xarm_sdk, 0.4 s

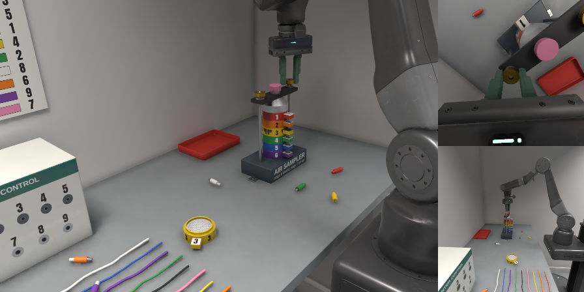R 526 -263 1052, 0 0 -100, 57 82 0, 26. Base. Camera -73 635 1323, 65 -65 -40, -72 -69 -5
arm.set_servo_cartesian([525.9, -263.2, 1051.8, -179.8, -0.1, 145.1])
arm.set_gripper_position(205)
base.move(0.0, 0.0, 0.0)

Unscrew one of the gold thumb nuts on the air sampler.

arm.set_servo_cartesian([526.3, -263.3, 1053.8, -179.8, 0.3, 145.1])
arm.set_gripper_position(321)
base.move(-0.2, 0.0, 0.0)
